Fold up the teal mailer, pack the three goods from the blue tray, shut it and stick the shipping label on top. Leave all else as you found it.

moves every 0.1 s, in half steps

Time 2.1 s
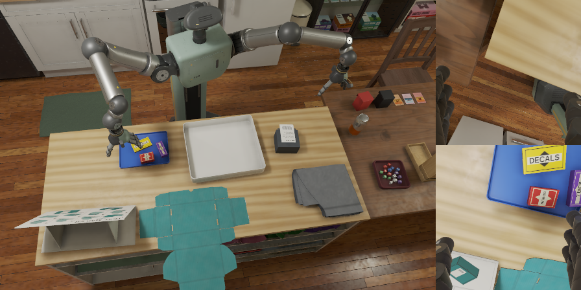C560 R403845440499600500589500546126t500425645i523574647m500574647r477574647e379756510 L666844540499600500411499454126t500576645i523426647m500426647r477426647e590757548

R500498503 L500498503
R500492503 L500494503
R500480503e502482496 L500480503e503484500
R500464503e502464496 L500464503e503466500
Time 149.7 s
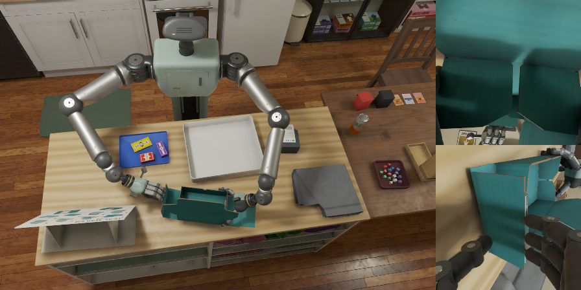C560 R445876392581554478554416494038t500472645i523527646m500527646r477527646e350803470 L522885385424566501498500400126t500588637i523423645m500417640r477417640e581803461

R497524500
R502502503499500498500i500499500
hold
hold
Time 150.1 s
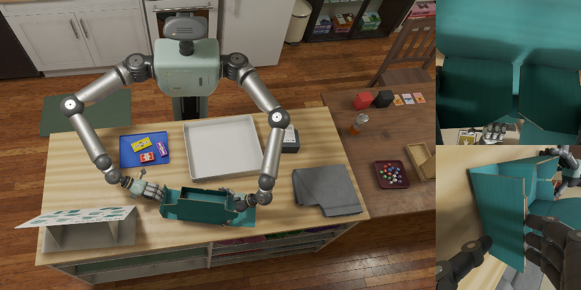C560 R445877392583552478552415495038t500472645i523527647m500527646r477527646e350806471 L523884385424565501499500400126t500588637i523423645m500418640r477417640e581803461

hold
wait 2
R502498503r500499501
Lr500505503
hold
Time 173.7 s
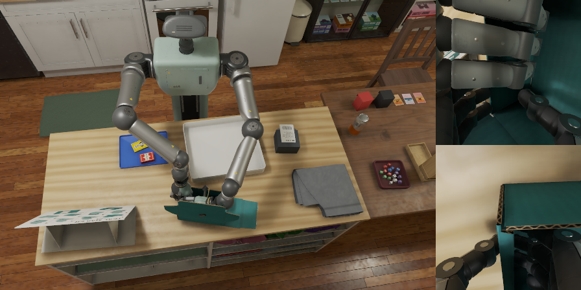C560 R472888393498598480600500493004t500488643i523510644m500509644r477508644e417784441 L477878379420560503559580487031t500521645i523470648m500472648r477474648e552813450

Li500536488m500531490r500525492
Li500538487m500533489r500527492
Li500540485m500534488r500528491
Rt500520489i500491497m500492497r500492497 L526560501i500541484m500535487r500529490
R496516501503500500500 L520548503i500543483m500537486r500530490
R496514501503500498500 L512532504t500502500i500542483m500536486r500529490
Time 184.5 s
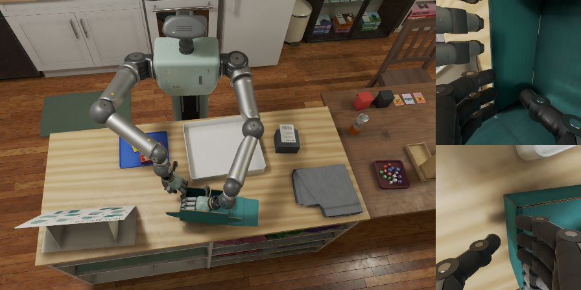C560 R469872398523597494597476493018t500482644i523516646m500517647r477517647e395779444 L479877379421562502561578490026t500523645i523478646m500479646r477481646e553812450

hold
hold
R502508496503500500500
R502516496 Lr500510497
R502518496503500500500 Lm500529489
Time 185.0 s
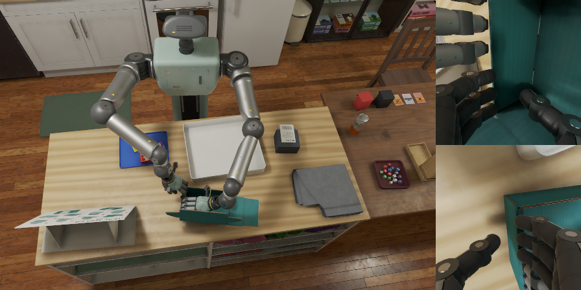C560 R469874398523597495597477493018t500481644i523516646m500517647r477517647e396780444 L479877379422562502561578490026t500523645i523477646m500479646r477481646e553812450

R502518496
R500524497i500501501 Lr500509498
R500528497i500502502
Rm500501501
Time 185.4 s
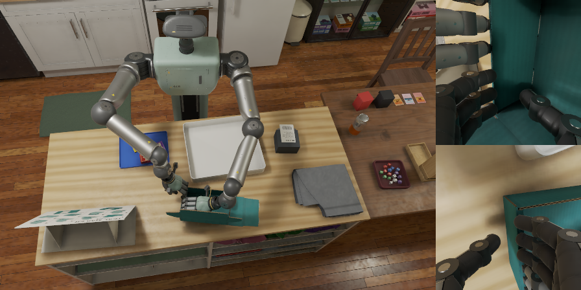C560 R469874398525597495597475493017t500481644i523516645m500516646r477516646e396781444 L480877379422562502562578490026t500523645i523478646m500479646r477481646e553812450

R498528497i500503502 Li500537483r500508498
Rr500501501
Ri500503503m500501502
Rm500501502 Lr500507498
Ri500503503
R500522497
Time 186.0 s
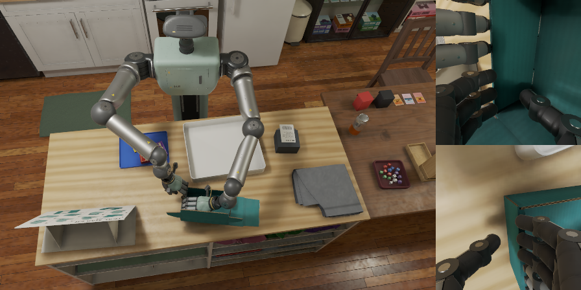C560 R469874398525597496596475493018t500481644i523517646m500517647r477517647e396781444 L480877378422562502562578490026t500523645i523478646m500479646r477481646e553811450

R503512498
R506516498 Lr500506498
R505526497 Lm500529490r500506499
R503536498m500502501
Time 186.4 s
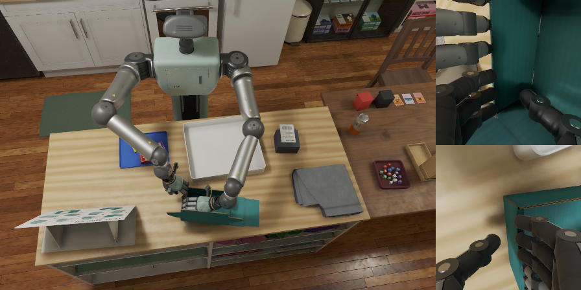C560 R470874398525597496597475493017t500481644i523515646m500516646r477517647e396781444 L481876378422562502562578490026t500523645i523478646m500480646r477481646e553811450

R500546497 Lr500505499
R499550498i500505503r500501500 Li500536484m500528490r500504499
Rm500503503
Ri500508504m500503503 Li500535484m500527490r500503499
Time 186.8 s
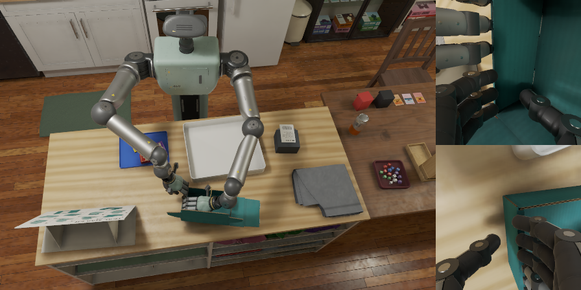C560 R470874398526596495596474493017t500481644i523513646m500516645r477517646e396782444 L481876378422562502562578490025t500523645i523479646m500480646r477482646e552811450

Ri500509503m500503503 Lr500502499
Ri500510504r500501502 Lm500526490
R499532498m500504504 L507560503r500501499
R500514497500502507500i500511504 L505558504
R509502499495502511500e522482499 L502554503r500500499
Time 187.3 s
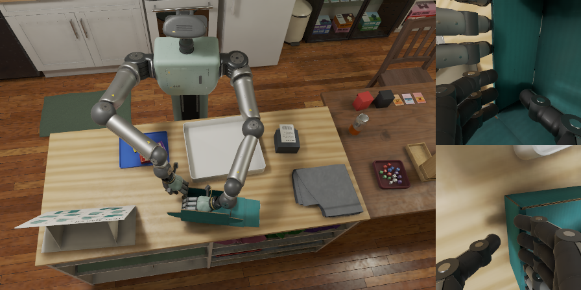C560 R470874398525597495596475493019t500481644i523516647m500518647r477518647e395782444 L481876378422562502562578491025t500523645i523479646m500480646r477481646e553811450

R518492497488504514500i500510503 L501552504m500525491r500499500
R525500494484504519500 L501550504i500534485
R525520490483504522500i500510502m500501500r500499499 Lr500498501
R516544488488502521500m500498498 Lm500523492r500498501
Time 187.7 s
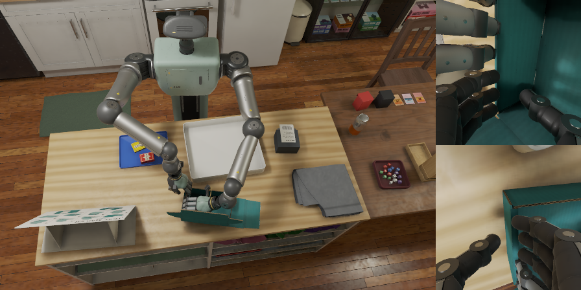C560 R474873397514598485599485493021t500481644i523511644m500520649r477518647e404777443 L480876378422563502563577491022t500523645i523482645m500483646r477481646e553811450

R504564482491502519500i500516505 Li500531486m500521492
R495584479494502516500i500520510 Li500530487m500520493
R489598478496502515500i500525513m500498499r500499500 Lm500519493
R499508491502500499500i500515514m500498500 L499508491502500499500i500529488m500518493
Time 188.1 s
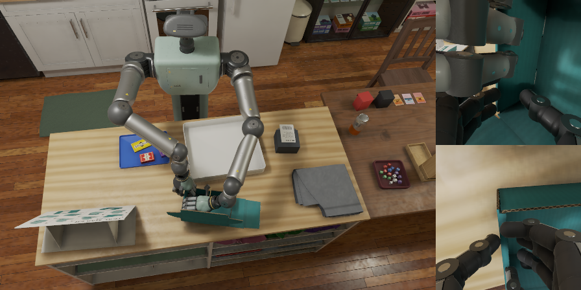C560 R477877396506598483600493493019t500481645i523500627m500517647r477517647e414780442 L480876379423563501563577490022t500523645i523482646m500483646r477480646e552811450

R496500491500500497500t500499500i500521520m500501500r500501500 Li500529488m500518493
Ri500521513r500502500 Li500523490m500512495
Ri500521512 Li500516493m500505498
Ri500523512 Li500513495m500501500
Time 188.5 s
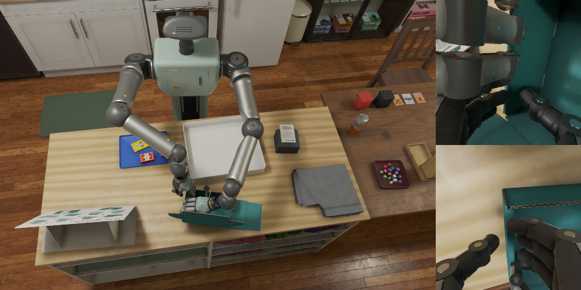C560 R477874395508599485599491493020t500480645i523507639m500518647r477518647e412778442 L479874377422562502562578492011t500523645i523493642m500494642r477479646e552810450

Ri500525512m500501500r500501500 L504520499498500497500i500510496m500498501
R499518498t500498501i500530512m500502500r500502500 Li500508497m500495501
R499508498t500498500i500532511 L503520500i500506498m500493502
R503504498i500535510 Li500504499m500491503
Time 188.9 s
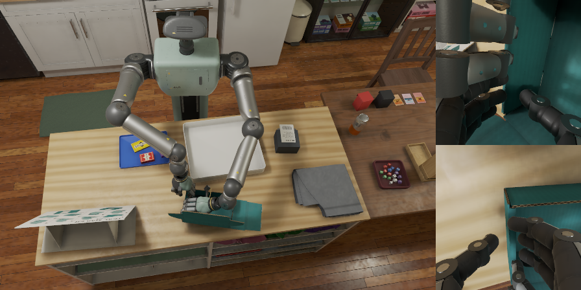C560 R476873395507599485599492493023t500479645i523509643m500519647r477519647e411778443 L480874377422562502562578491015t500523645i523490643m500489644r477479646e552810450

R509506499i500536509 Li500503500m500490503
R512508499i500536508 Li500502501
R511510502i500535506 Li500500501
R510512503i500534505 Li500499502m500498500
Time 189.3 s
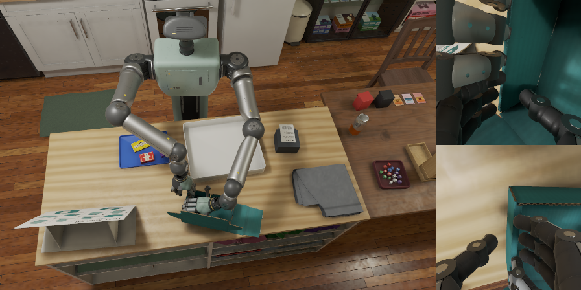C560 R476872395507599484599492493024t500478645i523515646m500520647r477520647e411777443 L481875377422563502562578491025t500523645i523488644m500480647r477479646e552810450

Ri500535504 Li500497502
Ri500532503 Li500497502m500499500
Li500497502
Ri500518501 Li500496501
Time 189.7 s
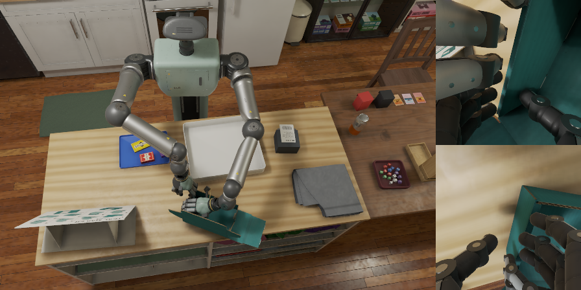C560 R477872395508598484599491493024t500478645i523536649m500520647r477520647e411777443 L480877377423563502563577491026t500523645i523484646m500479646r477479646e553811450

Ri500511501 Li500496500
Ri500507501 L504494502i500496500
Ri500503501 L510486500
Ri500500501 L513490498
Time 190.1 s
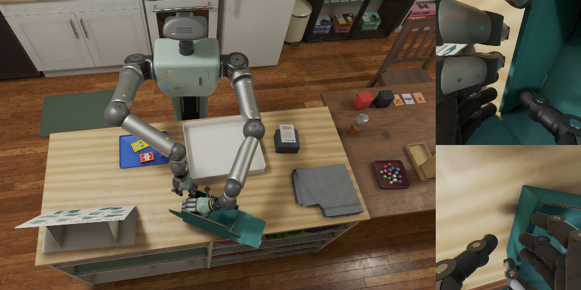C560 R477872395508598484599490493024t500478645i523535649m500520647r477520647e411777443 L481875377423563502563577491026t500523645i523479646m500479646r477479646e554810450

Ri500498501 L516504498
Ri500495501 L514516500
Ri500493500 L510522500
R498508504i500492500 L503516500
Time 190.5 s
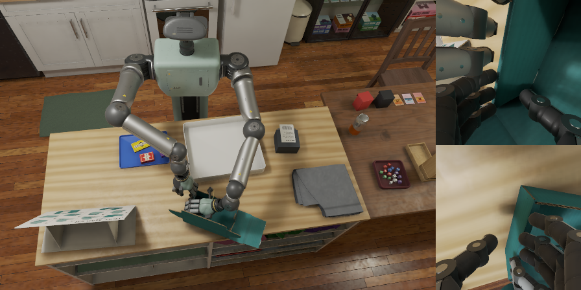C560 R478872395509598484599490493024t500478645i523532649m500520647r477520647e411777443 L484877376422563502563577491028t500523645i523477647m500477647r477478647e553810450

R498500504i500490499e513492501 Li500502500
R500490500i500492499 L500512503m500504500
R500480500i500494498 Li500504499m500505499
R500486503 Li500505499m500506499r500503500
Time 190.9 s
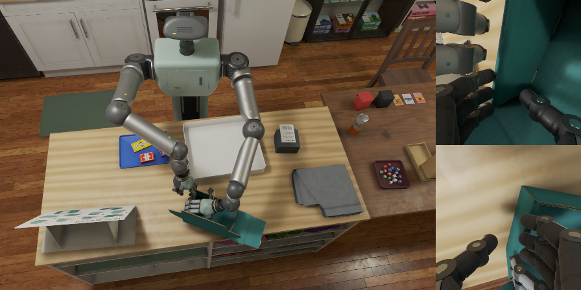C560 R478870395507598483599492493024t500478645i523522648m500520647r477520647e412775443 L484877376422562502562578490030t500523645i523476647m500475647r477477647e552810450

R498494501
Li500506499m500507499r500504500
Lm500507499
Li500506499m500508499
Li500506499m500508498r500504499
Li500507498m500508498
R498498504 L501512504m500508498
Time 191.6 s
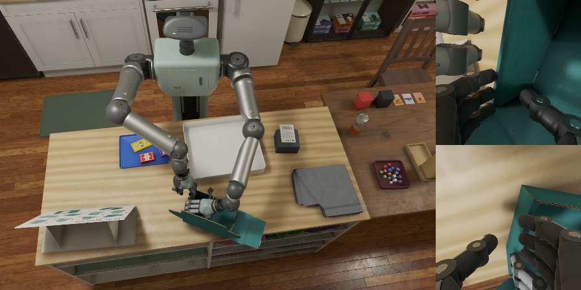C560 R477869395507598483599492493024t500478645i523520647m500520647r477520647e412774443 L484877376422562502562578490028t500523645i523478647m500477647r477479647e552810450

Lm500508498
Lm500508498
Lm500509498
Li500507499
R501500502500502500500
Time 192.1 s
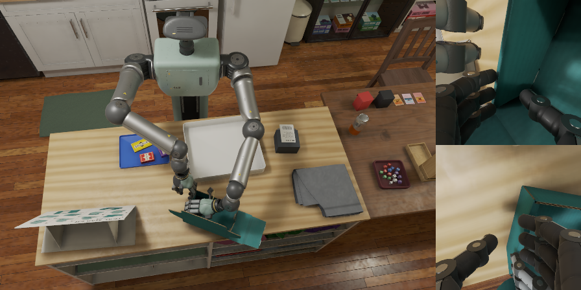C560 R477869396507598483599492493024t500478645i523520647m500520647r477520647e412774443 L484877376422562502562578490027t500523645i523478647m500478647r477479646e552810450

R516502501498514501500 Lm500509498
R530504501497528502500 Lr500503500
R536506502497534502500 Lm500509498r500503500
R533510501497532502500
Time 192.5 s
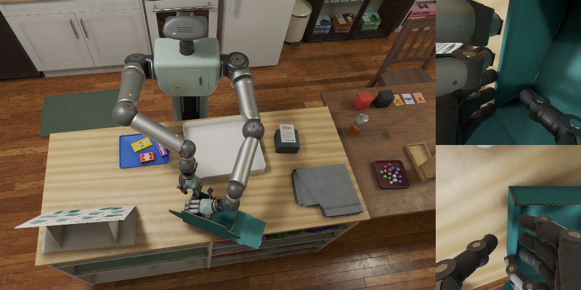C560 R483870396502598480596493473024t500478645i523520647m500520647r477520647e418776443 L484877376422562502562578490027t500523645i523479647m500478647r477479647e552810450

R519526496498520504500 Lr500503500
R505542494500508503500
R497548495501502502500 Li500506498m500510498
R495548493501500502500
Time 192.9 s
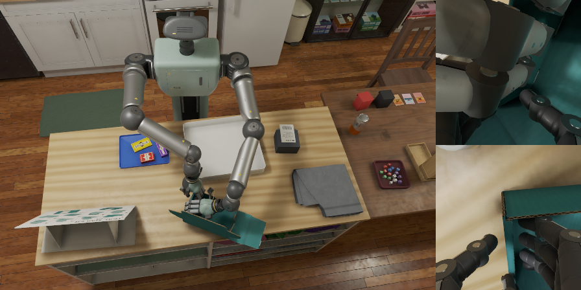C560 R485879394498598481594495467024t500478645i523520647m500520647r477520647e425782442 L484877375422562501562578490027t500523645i523479647m500478647r477479647e552810450

R497550492500500503500
R499548496500498503500e523526498 Li500506498
R499528498501498502500
hold
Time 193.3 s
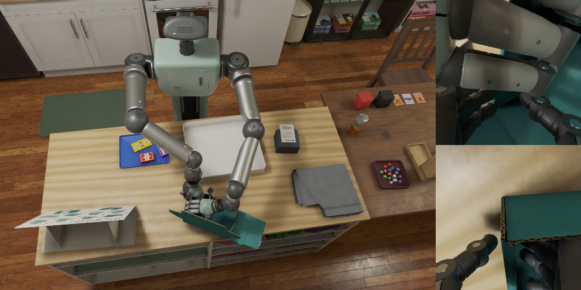C560 R484887393497598481595497468024t500478645i523520647m500520647r477520647e428786441 L484877376422562501562578490027t500523645i523479647m500478647r477479647e553811450

R497502502 Lr500502500
Rt500501500i500497500m500498500r500498500 Lm500510497
Rt500504500i500494500m500494500r500495500
Rr500495500
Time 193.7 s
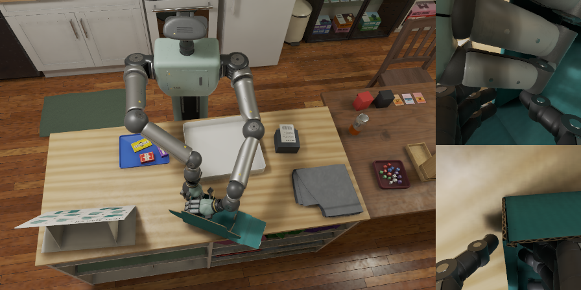C560 R484887393497598481595497468019t500480645i523517647m500517647r477517647e428787441 L484877376422562501562578490026t500523645i523479646m500479647r477479647e553811450

Rt500504501i500494500m500494500r500495500
Rt500504501i500494500m500494500r500495500 Lm500510497
Rt500505500i500494500m500494500r500495500
Rt500506500i500498500m500499500r500495500
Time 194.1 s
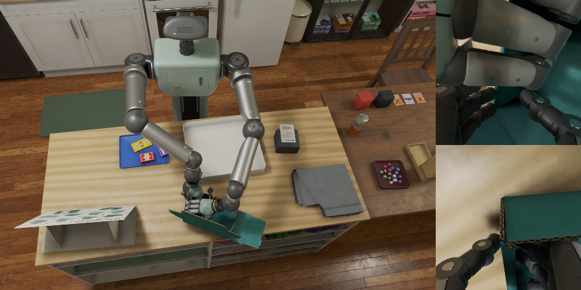C560 R485887393497598481595497468010t500485645i523512648m500512648r477512647e428787441 L484877375422562501562578490027t500523645i523479647m500479647r477479647e553811450

R498500501t500506500i500500499m500500499r500494500
Rt500506500i500500499m500501499r500500499 Lr500501500
Rt500508496i500492497m500492497r500494497
Rt500516491i500487495m500487495r500489495
